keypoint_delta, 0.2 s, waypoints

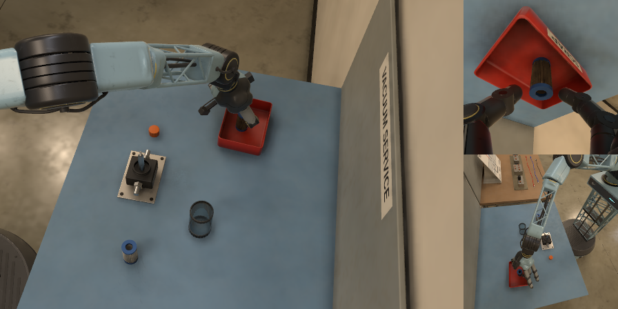R 152 1175 906, 34 91 21, -52 -1 86, 54, tips 0 -40 176, 30 123 158, 0 37 178, -30 122 160. Camera 2078, 8 84 54, 99 -10 0

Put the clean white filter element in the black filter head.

R490469489500500490502501501t500499500i500502499m500501500r500504496
